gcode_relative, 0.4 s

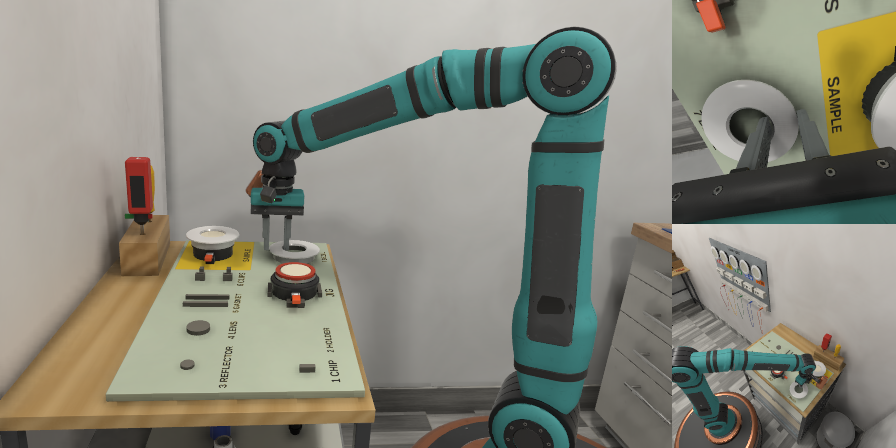R 605 -183 41, 0 0 -100, 96 29 0, 31. Camera 309 818 418, 16 -94 -30, -98 -18 6

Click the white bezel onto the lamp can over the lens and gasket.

G91 G1 X-3.5 Y13.5 Z37.5 A0.0 B0.0 C0.0 S28.0
